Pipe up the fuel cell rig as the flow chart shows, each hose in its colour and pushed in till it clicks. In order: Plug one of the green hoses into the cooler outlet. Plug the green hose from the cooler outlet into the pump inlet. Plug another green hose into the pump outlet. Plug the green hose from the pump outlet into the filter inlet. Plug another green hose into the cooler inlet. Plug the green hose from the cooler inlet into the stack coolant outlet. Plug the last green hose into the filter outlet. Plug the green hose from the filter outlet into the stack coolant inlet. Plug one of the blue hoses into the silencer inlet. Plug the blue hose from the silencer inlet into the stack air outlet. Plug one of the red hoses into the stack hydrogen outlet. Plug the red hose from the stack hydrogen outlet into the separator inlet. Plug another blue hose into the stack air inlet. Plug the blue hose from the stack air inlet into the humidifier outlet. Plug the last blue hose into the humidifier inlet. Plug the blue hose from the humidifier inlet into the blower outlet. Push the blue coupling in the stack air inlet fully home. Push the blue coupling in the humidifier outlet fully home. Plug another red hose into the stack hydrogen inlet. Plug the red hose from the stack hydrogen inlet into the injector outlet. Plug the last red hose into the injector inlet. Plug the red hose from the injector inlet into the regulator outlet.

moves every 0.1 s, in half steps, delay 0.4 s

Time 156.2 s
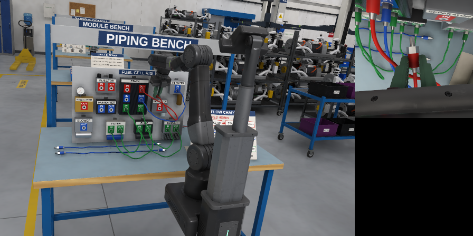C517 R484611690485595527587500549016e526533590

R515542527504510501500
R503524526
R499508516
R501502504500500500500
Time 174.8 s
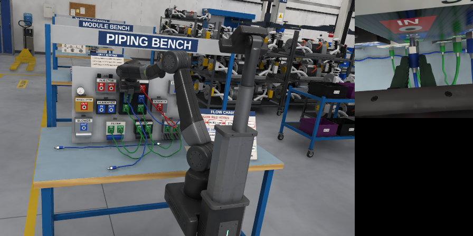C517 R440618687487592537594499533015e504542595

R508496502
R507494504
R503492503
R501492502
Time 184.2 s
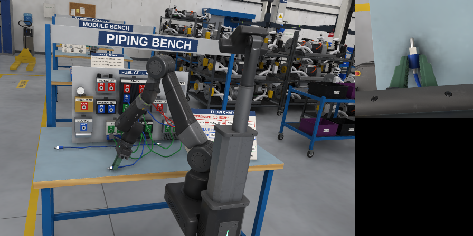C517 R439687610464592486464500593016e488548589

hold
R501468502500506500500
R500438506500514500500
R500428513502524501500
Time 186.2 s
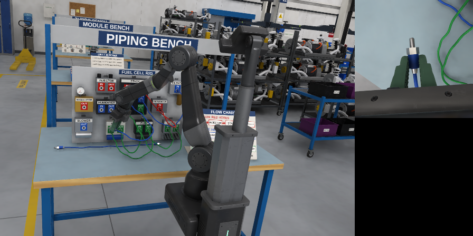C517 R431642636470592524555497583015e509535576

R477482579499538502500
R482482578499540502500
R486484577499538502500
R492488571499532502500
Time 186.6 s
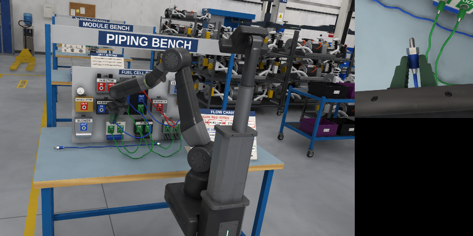C517 R426637652477592530576498565015e502539583

R497490562501526502500
R496492549501518502500
R496496536500510500500
R496498520
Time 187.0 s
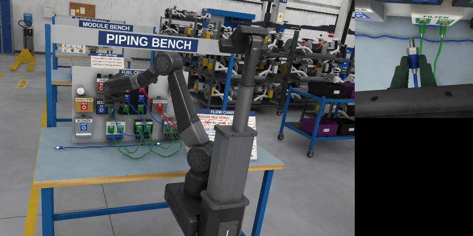C517 R422635669485593535591500542015e494545591

R500498506
hold
hold
hold
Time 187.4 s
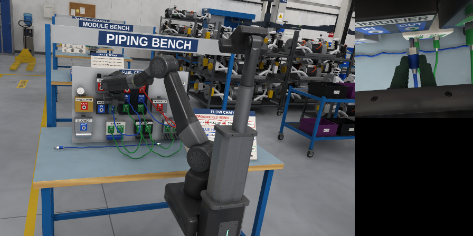C517 R421634677488593536594500533015e491549596

hold
hold
R505498497
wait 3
R501496504
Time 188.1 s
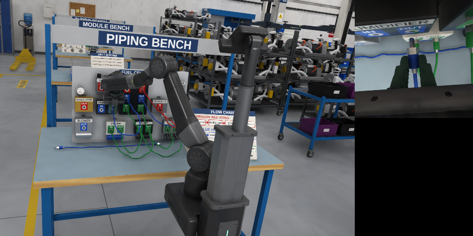C517 R421634677487592536594500533015e491549596

R499496510502502501500
R498498514
R499498512
R499498512
R499498512
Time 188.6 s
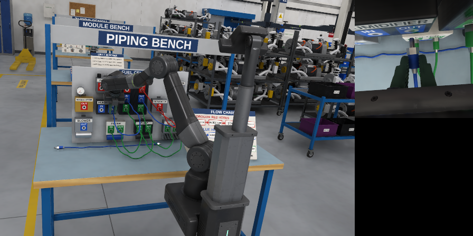C517 R421634678487592536594500533015e491549596

hold
hold
R501498504
hold
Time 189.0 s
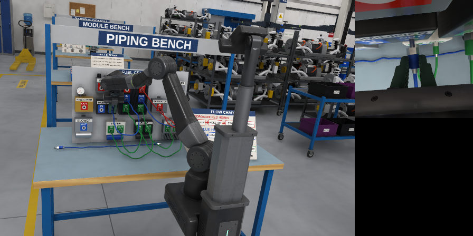C517 R420634680488592537594500533015e489550598

hold
R499498512503500503500
R496498520
R495498524
R492498527504500501500
R493500525
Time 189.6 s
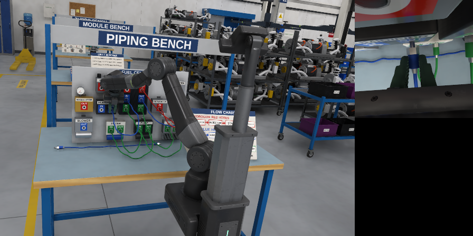C517 R420634681488592537595500533016e489551598

hold
hold
R500498506502500501500
R503498497500500500500
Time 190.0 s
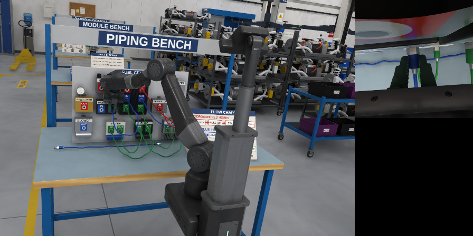C517 R419634683488592536594500533016e488553600

R506498493
R506498495
hold
hold
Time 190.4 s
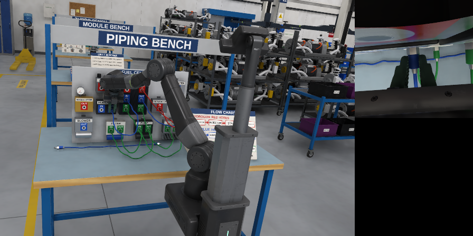C517 R419634683488593536594500533015e488552600

R504498499
R501498502500500500515
hold
hold
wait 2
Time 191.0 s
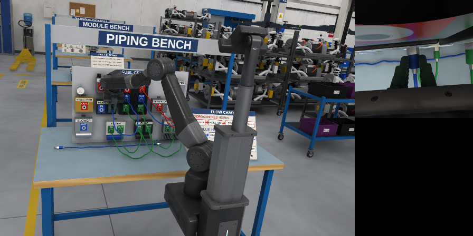C517 R419634683487592536594500533015e488552600

hold
hold
hold
R498470485500498500500
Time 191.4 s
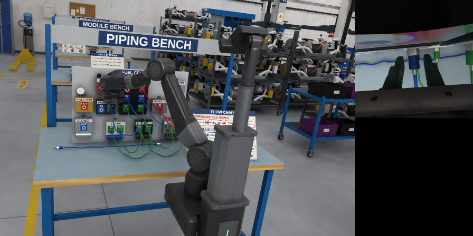C517 R419634683488592536594500533030e488552600

R487446471500494500508
R456448458501482498500
R425470455501472496500
R409498455501466496500
R413518456501462496500
R424542459501460498500
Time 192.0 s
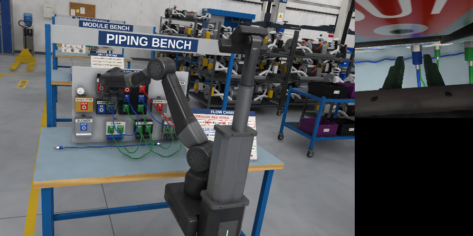C517 R416627680486592536593500536032e488550596

R436558463500460500500
R443566467498460501500
R444568465498460501500
R443570467499460502500
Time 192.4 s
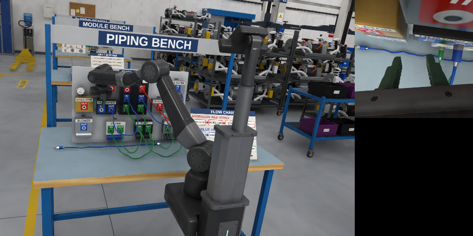C517 R397628670481593532581496559038e479557595

R441570466499460502500
R443568467499460502500
R443570467498460499500
R442572469498462499500
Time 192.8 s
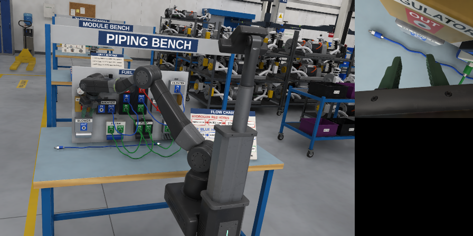C517 R384643663472593524560497580038e471564596

R444572471499462502500
R448564485499462502500
R456554500498464501500
R470548510496474501500
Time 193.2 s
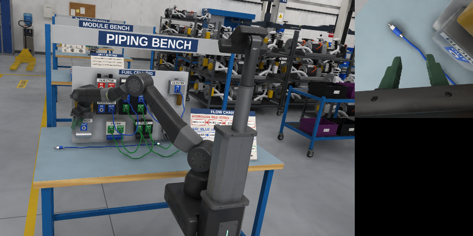C517 R371658656467593514534498594038e462577597

R484538512498486501500
R496520507499494502500
hold
hold
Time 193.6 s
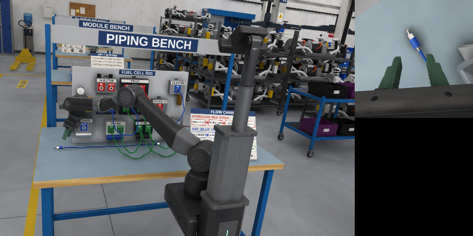C517 R360672654464593504508499600038e454592602

R502498499
R501502498
R494522500499496504500
R485542500500494506500
